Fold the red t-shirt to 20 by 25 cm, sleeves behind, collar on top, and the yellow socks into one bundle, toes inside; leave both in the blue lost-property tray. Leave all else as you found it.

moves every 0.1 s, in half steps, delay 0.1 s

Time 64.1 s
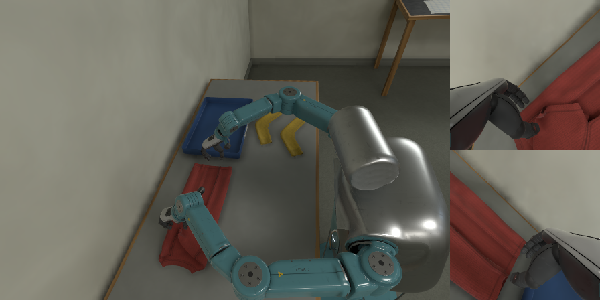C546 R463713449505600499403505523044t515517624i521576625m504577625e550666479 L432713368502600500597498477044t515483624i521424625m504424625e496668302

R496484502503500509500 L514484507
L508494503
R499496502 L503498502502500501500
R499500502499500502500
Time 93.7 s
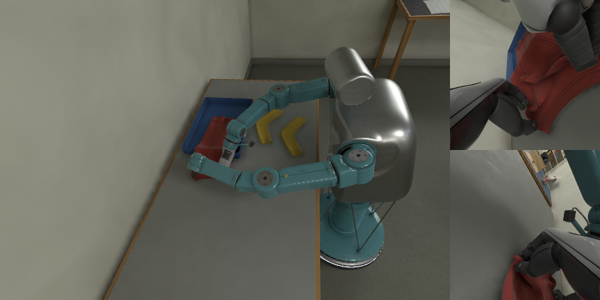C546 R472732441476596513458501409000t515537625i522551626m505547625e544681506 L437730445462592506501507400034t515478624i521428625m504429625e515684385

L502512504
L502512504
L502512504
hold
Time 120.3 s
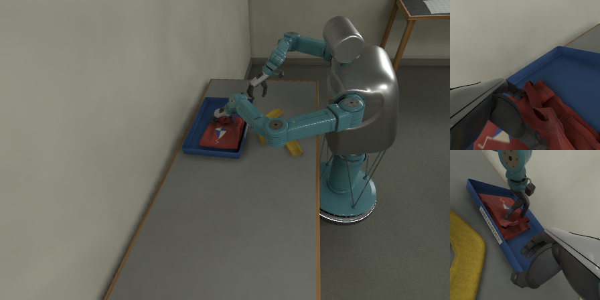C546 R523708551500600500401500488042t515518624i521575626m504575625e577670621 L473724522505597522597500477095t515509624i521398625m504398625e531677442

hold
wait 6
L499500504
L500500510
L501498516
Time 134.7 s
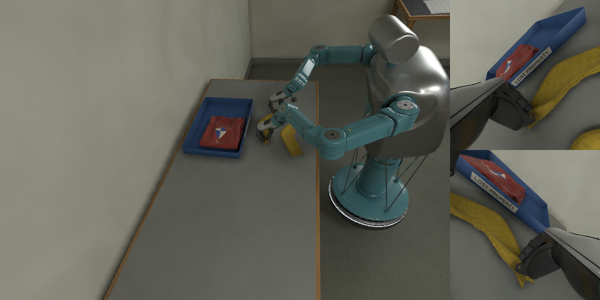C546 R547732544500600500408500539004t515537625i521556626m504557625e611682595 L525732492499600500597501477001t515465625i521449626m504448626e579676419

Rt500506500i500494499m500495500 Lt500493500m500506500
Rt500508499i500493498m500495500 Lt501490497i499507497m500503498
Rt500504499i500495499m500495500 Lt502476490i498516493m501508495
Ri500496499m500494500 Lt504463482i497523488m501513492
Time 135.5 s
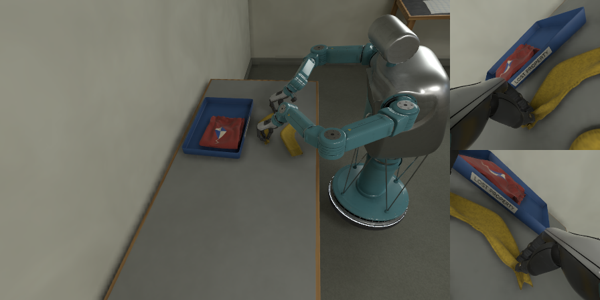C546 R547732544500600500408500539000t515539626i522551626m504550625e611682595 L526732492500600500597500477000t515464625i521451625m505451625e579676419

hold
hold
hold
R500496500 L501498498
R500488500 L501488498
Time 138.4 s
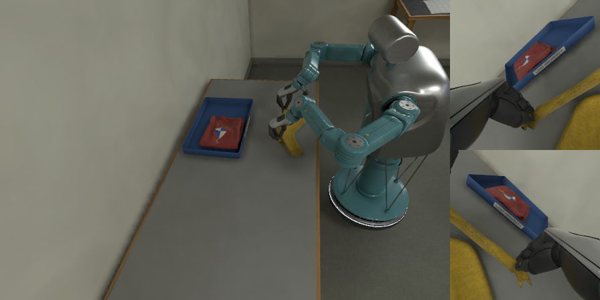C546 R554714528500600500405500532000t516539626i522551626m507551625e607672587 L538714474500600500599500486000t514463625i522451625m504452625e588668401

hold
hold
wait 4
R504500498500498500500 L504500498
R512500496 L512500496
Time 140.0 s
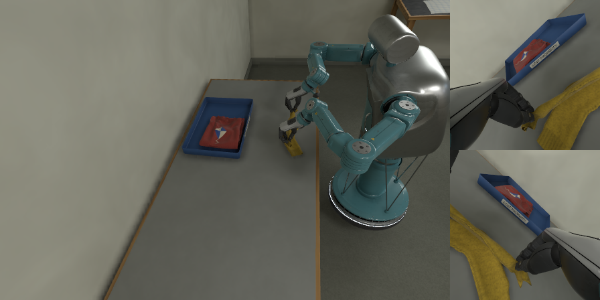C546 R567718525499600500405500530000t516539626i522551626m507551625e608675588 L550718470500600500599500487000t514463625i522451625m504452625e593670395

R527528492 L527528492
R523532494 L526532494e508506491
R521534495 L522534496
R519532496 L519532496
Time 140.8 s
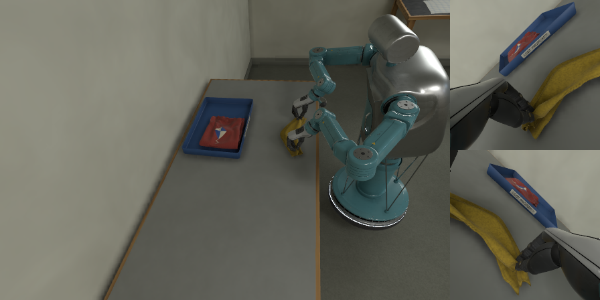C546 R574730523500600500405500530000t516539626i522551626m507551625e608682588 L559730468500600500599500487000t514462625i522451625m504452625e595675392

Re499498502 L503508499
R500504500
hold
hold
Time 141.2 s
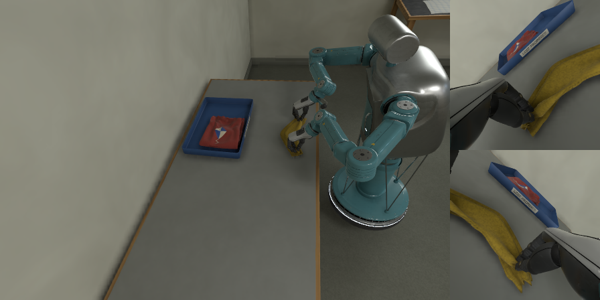C546 R575731522500600500405500530000t516539626i522551626m507551625e608682588 L559731468500600500599500487000t514463625i522451625m504452625e595675392

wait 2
R497498501 L497498501500498500500
R493494500500502500500 L493496503500496500500
R490494500500504500500 L491494506500496500500
R490496500500506500500 L491496506500494500500
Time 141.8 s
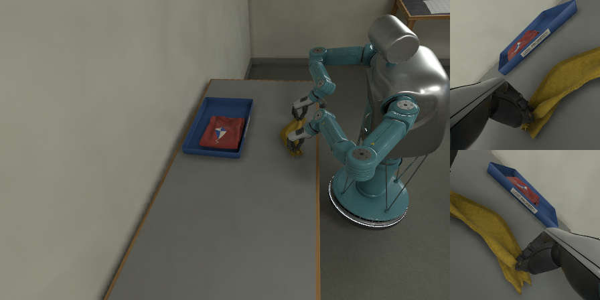C546 R574730523500600500405500531000t516539626i522551626m507551625e608682587 L558730468500600500599500489000t514463625i522451625m504452625e594675393

R492502502 L492502504500494500500
R494506501500504500500 L493508503500496500500
R498510499 L497510501
R498510499 L500510500500498500500
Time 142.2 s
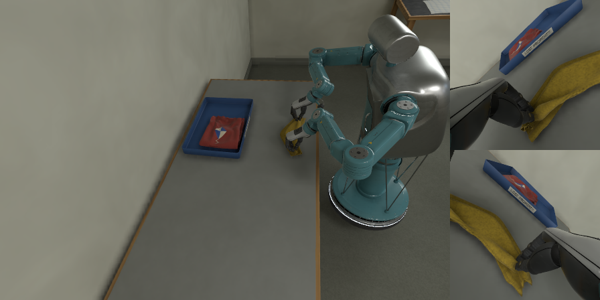C546 R572731523500600500406500534000t516539626i522551626m507551625e608682586 L557731469500600500600500492000t514463625i522451625m504452625e593675394

hold
R500504500 L500504500
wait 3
Ri497475487
Rt503527488i498485493m498495496 Lt504474488i498515492m500504496
Rt500503496i499504499m497509499 Lt502496497i500494500m500489500
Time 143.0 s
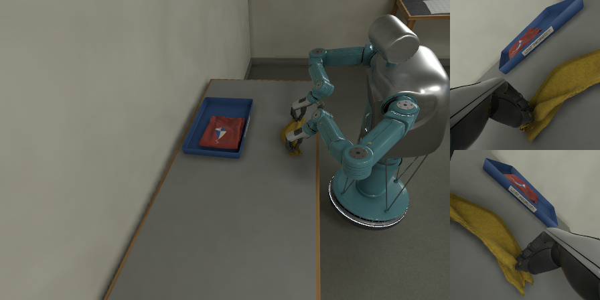C546 R572732523500600500406500534000t515539626i522552626m507551625e608683586 L557732469500600500600500493000t514462625i521450625m504451625e593676394

Rt500485499i500516500m499518500 Lt501512499i500482500m500483500
Rt500482499i500518499m498518500 Lt502516500i501481501m501485500
Rt500480500i500519499m499513501 Lt501518501i500480500m500486501
Ri500514499 Lt501513500i500490499
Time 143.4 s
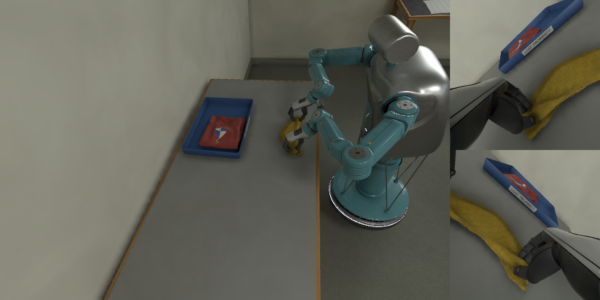C546 R572732523500600500406500534030t515524624i521569625m504569625e608683586 L557732469500600500600500493027t515475624i521431626m504434625e593676395

Rt500498500i500509499m500501501 Lt500503500i500498499m500496500
Ri500503499 Lt500498500i500502500m500499500
R501500498i500497500 L503500499t500496500i500499500
R503500499t500502500i500494501 Lt500490499i500503500m500503500
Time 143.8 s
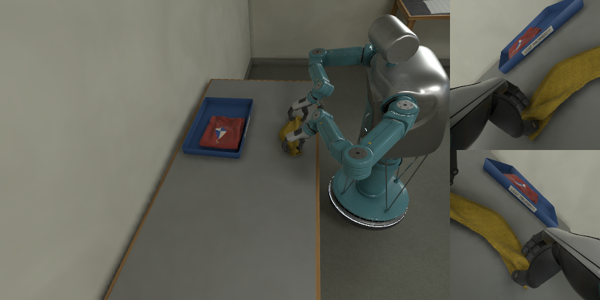C546 R572732522500600500406500534036t515522624i521576624m504570626e608683586 L557732469500600500600500493033t516477624i521429625m504430625e593676394

Lt501484497i500507499m500506499
Lt501482496i499510498m500506498
R503502499 L503500499t500490498m500505499
Lt500498500i500502500
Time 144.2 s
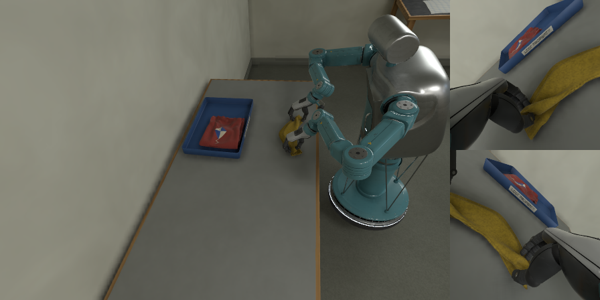C546 R573732522500600500406500534033t515523624i521571625m504570626e608683586 L557732469500600500600500493009t516460621i520437623m504436624e593676394

Rm500501499 Lt499509503i501495502m500500501
R503500499 Lt499511503i501494502
Ri500499500 Lt499508502i500496501
L503500499
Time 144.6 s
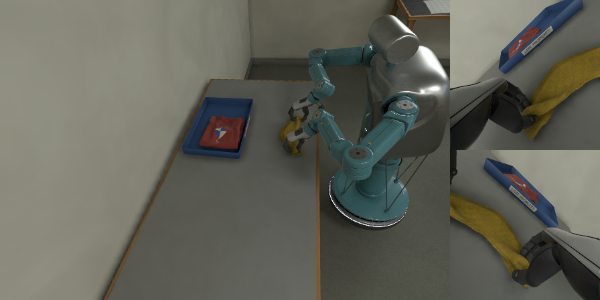C546 R573732522500600500406500534033t515523624i521571625m504571625e608683586 L557732469500600500600500493020t515470624i521432625m504436625e593676394

Ri500499501m500500501
hold
hold
Ri500499500m500499500
hold
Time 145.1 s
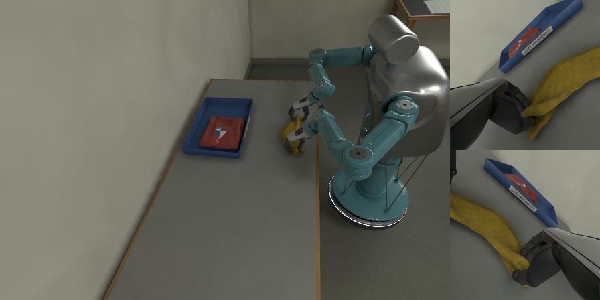C546 R573732522500600500406500534032t515523624i521570626m504570625e608683586 L558732469500600500600500493021t515470624i521432625m504436625e593676394

Rt500494501i500505500m500506500 Lt500502501i500498501m500498501
R500500500t500489500i500513499m500513499 L500498500t500512501i500490501m500488501
R500498500t500487500i500518498m500518499 L500496500t500522501i500482500m500482501
R500496500i500516498m500516499 L500496500t500523500i500481500m500479500
Ri500505500m500505500 Li500488499m500484499
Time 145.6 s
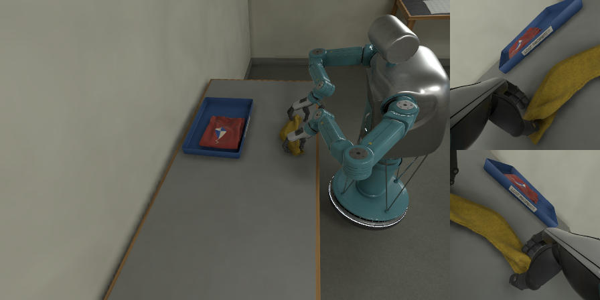C546 R573732522500600500406500534061t515511624i521587624m504587624e608683586 L558732469500600500600500493056t515489625i521416626m504419626e593676394

R500496500i500498501m500498501 L501496498
R500496500m500495501
L502496501i500499500m500499500
R500498500i500499500 L502498501
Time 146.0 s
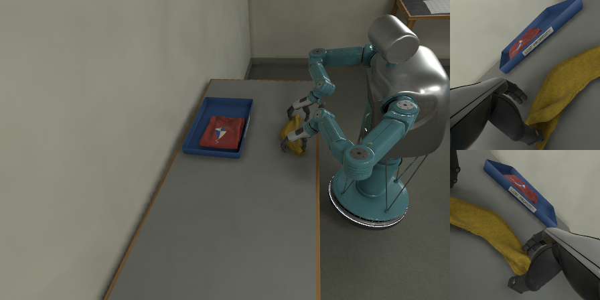C546 R573731522500600500406500534061t515509624i521585625m504585625e608683586 L558731469500600500600500493071t515496625i521411625m504410625e593676394

R500496500 L500496500
hold
hold
hold
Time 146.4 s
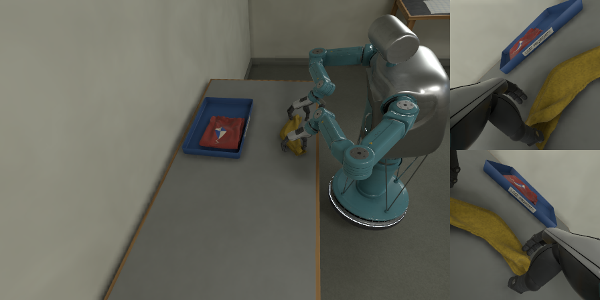C546 R573730522500600500406500534061t515509624i521585625m504584625e607682586 L558730469500600500600500493071t515496625i521410625m504410625e593675394

R500490500 L503490499
R500478500 L503478499
R500466500e497464501 L503466499e501478498
R501460503e498448503 L502460501500502500500
R501458516e504454519 L500460510497506501500
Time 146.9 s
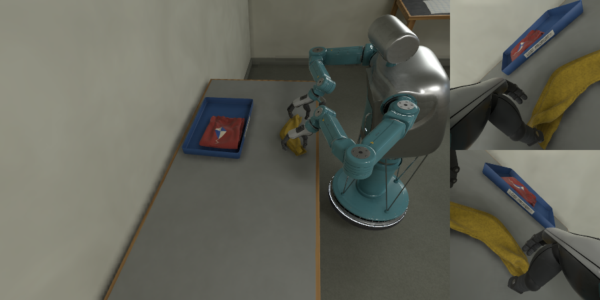C546 R573725522500600500406500534061t515509624i521585625m504584625e607676587 L559725468500600500600500493071t515496625i521410625m504410625e594672393

R501460534500498500500e512470535 L499462519494512501500
R502464554500496500500e523478555 L497466529493514500500
R504470566500496500500 L498472535493514500500
R503480567500496500500 L502482536494512501500
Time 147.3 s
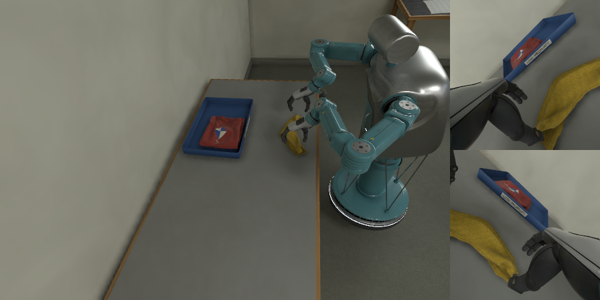C546 R574717531499600500405499532061t515509624i521585625m504584625e611671597 L558717473499600496599500484071t515496625i521410625m504410625e590668398

R502488564501496498500 L505488532496510502500
R502492562501496498500 L506492531494510501500
R502492562 L507494529494510501500
R502492562500498500500 L507496529496508502500
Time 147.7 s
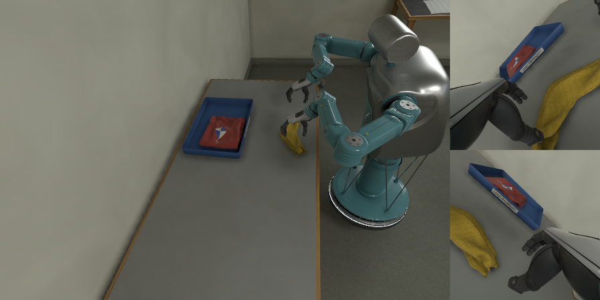C546 R575714544500600500404500529061t515509624i521585625m504584625e620670609 L559715479498600492597500477071t515496625i521410625m504410625e586666404

R500494560500496500500e545494550 L507496529496508502500
R500496563500496500500 L507496532494508501500
R499496565500496500500 L507496532494508501500
R500496563 L507496532497508501500
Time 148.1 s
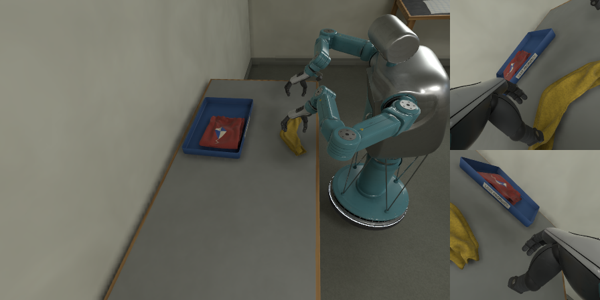C546 R575713557500600500404500527061t515509624i521585625m504584625e630670619 L561714486496599489596500471071t515496625i521410625m504410625e582665411

R500496563500498500500 L507498532497508501500
R501496566500496500500 L507498532494508501500
R500498568500496500500 L507498532494508501500e486488534
R499498562 L507498529496508502500
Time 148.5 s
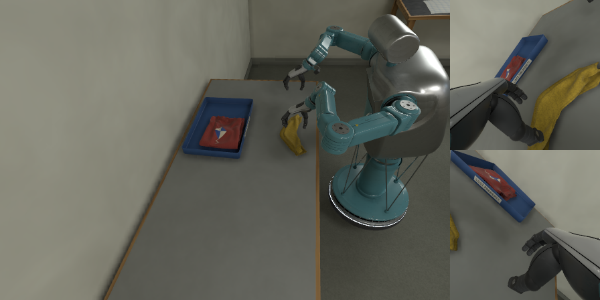C546 R575712571500600500403500525061t515509624i521585625m504584625e641671627 L562713492495599486594500465071t515496625i521410625m504410625e579664418

R498500552500498500500 L506500526496508502500
R499500540 L505500521
R500500529500498500500 L503500514500504500500
R500500514 L501500506500502500500
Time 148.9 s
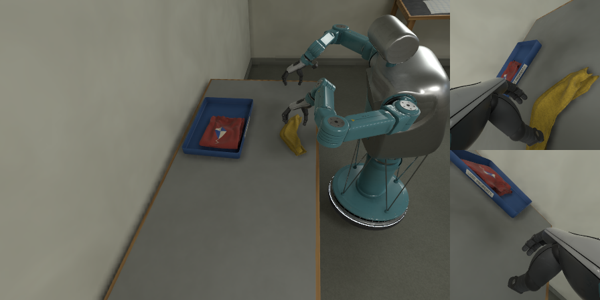C546 R575712581500600500403500523061t515509624i521585625m504584625e648672631 L563713497493598484592500461071t515496625i521410625m504410625e578663423

R499500504
hold
hold
hold
L503500509
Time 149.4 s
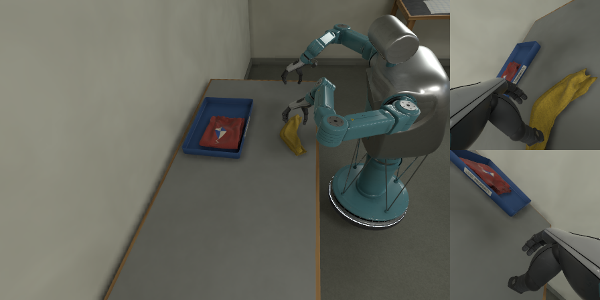C546 R575712583500600500403500523061t515509624i521585625m504584625e649672631 L564713498493598484592500461071t515496625i521410625m504410625e578663423

L506500519500502500500
L509502530497504501500
L512502540497504501500
L514504546499506502500
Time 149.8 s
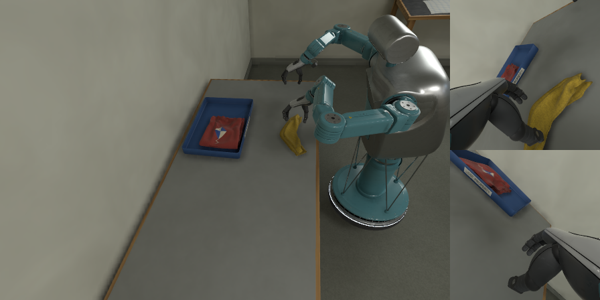C546 R575712583500600500403500523061t515509624i521585625m504584625e649672631 L565713503493598483591500459071t515496625i521410625m504410625e576663429

L516506552499506502500
L514508553499506502500e493498556
L514508553497506501500e496494555
L517508550499506502500
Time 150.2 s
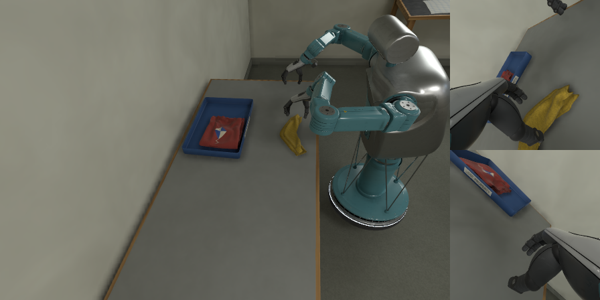C546 R575712583500600500403500523061t515509624i521585625m504584625e649672631 L568715514491598482589500455071t515496625i521410625m504410625e575663441

L517512550499506502500
R500500500 L516518552500506500500
L516524552
L514532543500504500500
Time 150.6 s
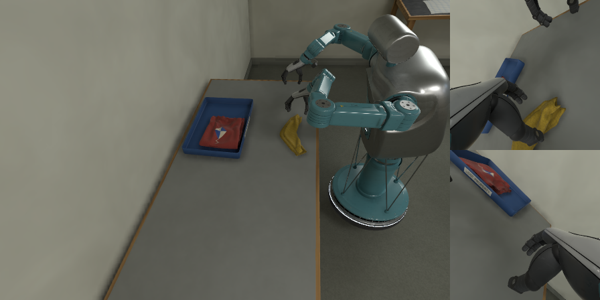C546 R575712583500600500403500523061t515509624i521585625m504584625e649672631 L572719525490598482588500452071t515496625i521410625m504410625e575665453

L510538531500504500500
L506540516
L502540504502502501500e499516504
L499532497
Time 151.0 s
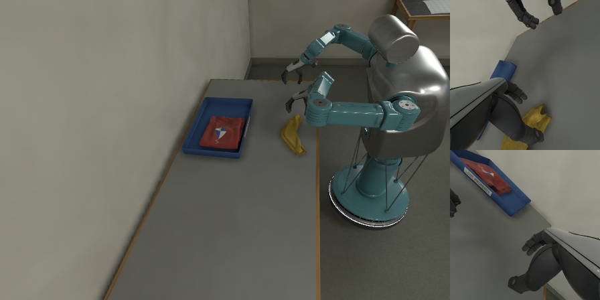C546 R575712583500600500403500523061t515509624i521585625m504584625e649672631 L573727529490598482587500450071t515496625i521410625m504410625e575669457

L498524496
hold
L499504497
hold
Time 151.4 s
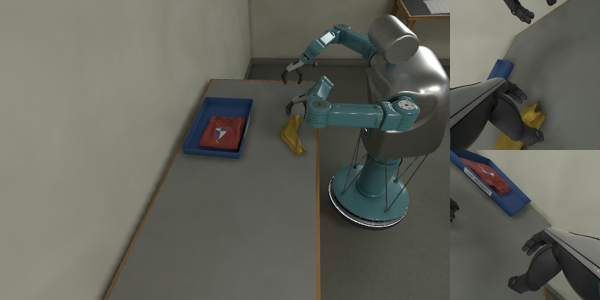C546 R575712583500600500403500523061t515509624i521585625m504584625e649672631 L573730529489598482586500450071t515496625i521410625m504410625e575671456

hold
hold
L500506500
L498512499
L498514496
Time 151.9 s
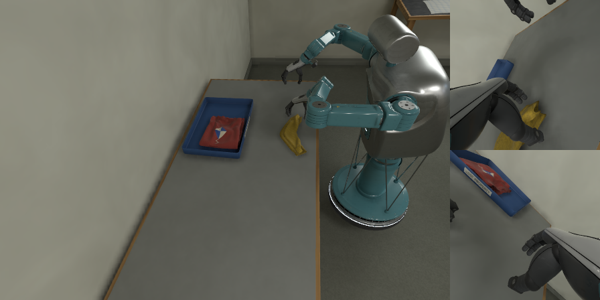C546 R575712583500600500403500523061t515509624i521585625m504584625e649672631 L573731529489598482586500450071t515496625i521410625m504410625e575672456

L498514496
hold
hold
hold
Lt500496500i500505500m500505500
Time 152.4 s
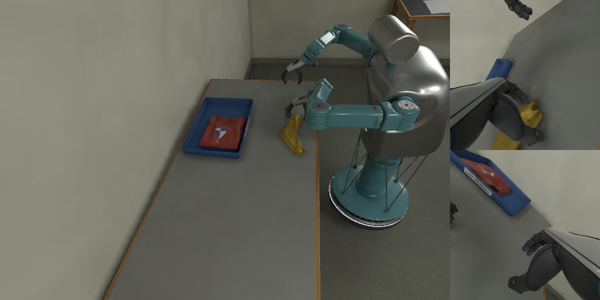C546 R575712583500600500403500523061t515509624i521585625m504584625e649672631 L573733528489598482586501449071t515496625i521410625m504410625e575673456

hold
Lm500505500
Lt500497500i500505500m500505500
Lt500496500i500506500m500505500
Lm500505500
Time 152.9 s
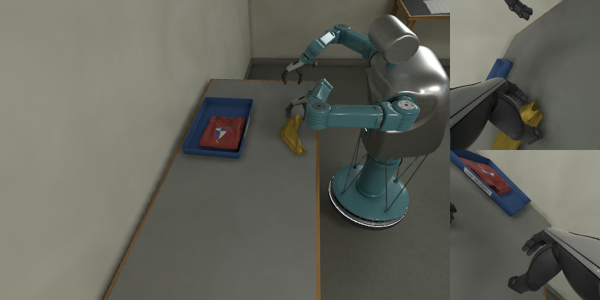C546 R575712583500600500403500523061t515509624i521585625m504584625e649672631 L572733528489598483586501450062t515492625i521413625m504417625e575673456

Lt500496500i501506500m500505500
Lt500496500m500505500
Li501505500m500505500
Lt500496500i500505500m500505500
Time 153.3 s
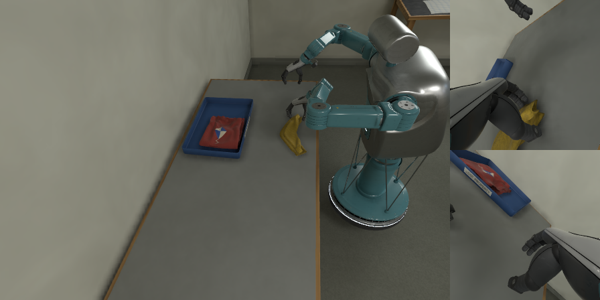C546 R575712583500600500403500523061t515509624i521585625m504584625e649672631 L572732528489598483586501450053t515488625i521417625m504423625e575673456

Lt500496500i500505500m500505500
Lt500496500i500505500m500505500
Lt500496500i500505500m500505500
Lt500496500i500505500m500505500
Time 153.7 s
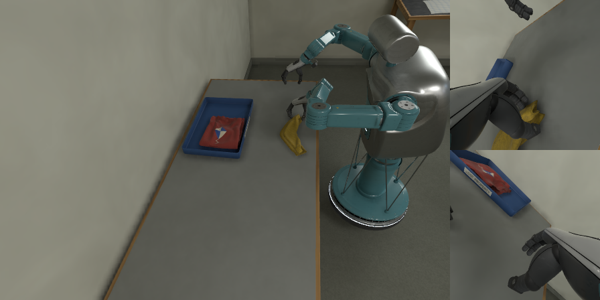C546 R575712583500600500403500523061t515509624i521585625m504584625e649672631 L572732528489598483586501450045t515484625i521419625m504429625e575673456

Lt500495500i500505500m500505500
Lt500495500i500505500m500505500
Lt500495500i500505500m500505500
Lt500495500i500505500m500505500
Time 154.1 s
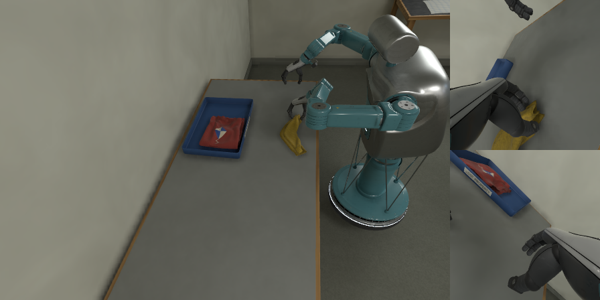C546 R575712583500600500403500523061t515509624i521585625m504584625e649672631 L572732528489598483586501450035t515479625i521422625m504435625e575673456

Lt500495500i500505500m500505500
Lt500494500i500505500m500505500
Lt500494500i500505500m500505500
Lt500494500i500505500m500505500
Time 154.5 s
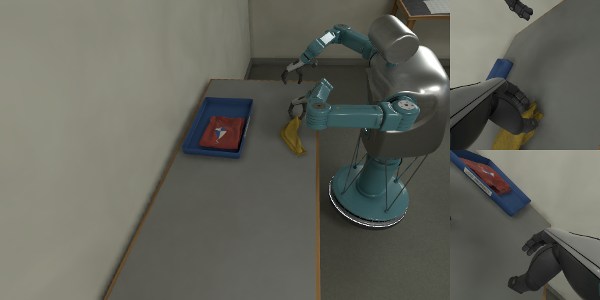C546 R575712583500600500403500523061t515509624i521585625m504584625e649672631 L572732528489598483586501450025t515473625i521425626m504441625e575672456

Lt500495500i500506500m500505500
Lt500494500m500506500
Lt500494500i501507500m500506500
Lt500494500i501507500m500506500
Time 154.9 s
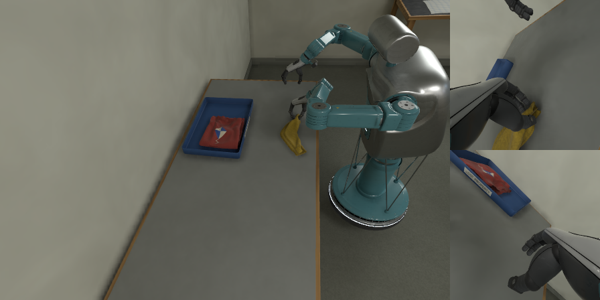C546 R575712583500600500403500523061t515509624i521585625m504584625e649672631 L572732528489598483586501450014t515467625i521428626m504447626e575672456

Lt500494499i500507499m500506499
Lt500493499i500508499m500504499
Lt500493499i500508499
Lt500496499
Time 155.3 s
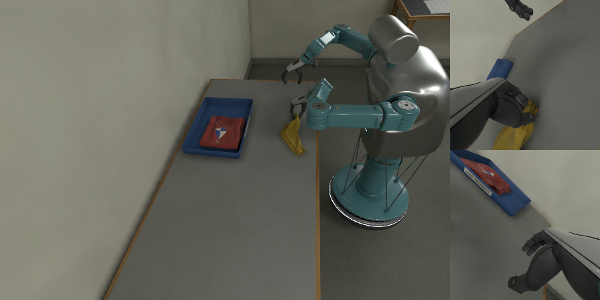C546 R575712583500600500403500523061t515509624i521585625m504584625e649672631 L572732528489598483586501450005t515463625i521435626m504450627e575672456

Lt500498499i500506500
Li500505500
Li500506500
Li500507499
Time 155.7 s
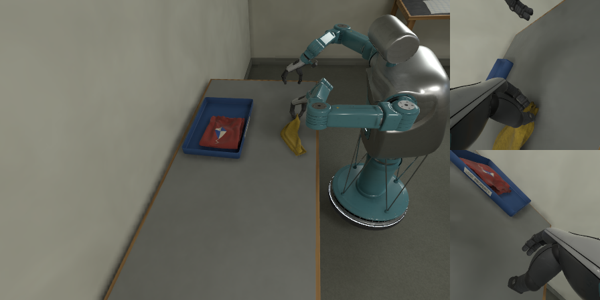C546 R575712583500600500403500523061t515509624i521585625m504584625e649672631 L572732528489598483586501450004t516464625i521439626m504450627e575672456

Li500508499
Li500508499
hold
Li500507499
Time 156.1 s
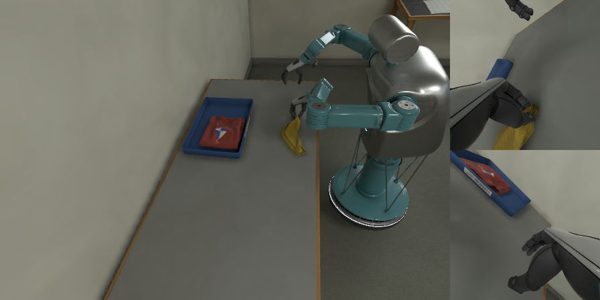C546 R575712583500600500403500523061t515509624i521585625m504584625e649672631 L572732528489598483586501450002t515464625i521445626m504450627e575672456

Li500508498
hold
Lt501483495i499510496m500507497
Lt503471488i498517492m501511494
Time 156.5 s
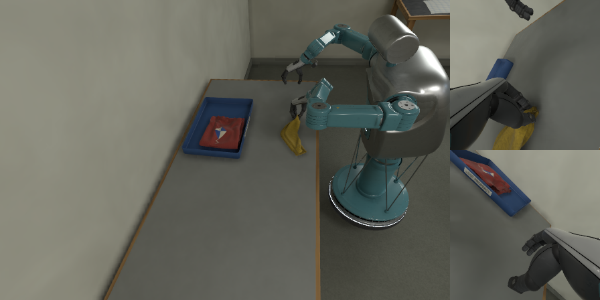C546 R575712583500600500403500523061t515509624i521585625m504584625e649672631 L572732528489598483586501450001t515465625i522448626m504451626e575672456

Lt505461481i497524488m502514492
Lt505462481
Li500525487
hold
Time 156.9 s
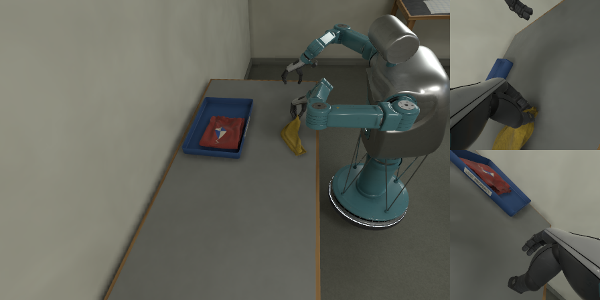C546 R575712583500600500403500523061t515509624i521585625m504584625e649672631 L572732528489598482586501450000t515463625i521448626m503452626e575672456

hold
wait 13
L501498498502500497500
L499490497505500496500
L496478495509498494500
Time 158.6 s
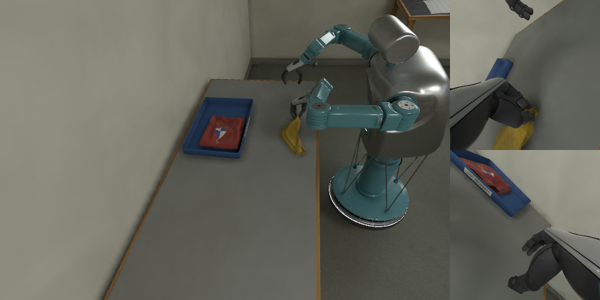C546 R575712583500600500403500523061t515509624i521585625m504584625e649672631 L573732528490598483586500450000t515463625i521448626m502453626e575672454

L494470491513496492500t504469486i498520490m503510494
L492468487517496490500t503476491i498515494m502508496
L491472484520496489500t502481493i499512495m503506497
L490474479521494490500
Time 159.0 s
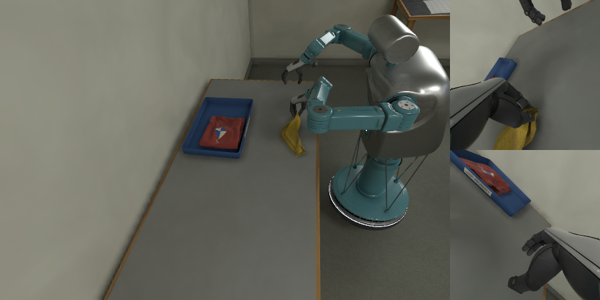C546 R575712583500600500403500523061t515509624i521585625m504584625e649672631 L571726526496600493588500452000t514463625i519447626m502453626e574672446

L489476478522494489500e503500439
L489480478522494489500
L490484476522494489500i498513495
L490488476522494489500
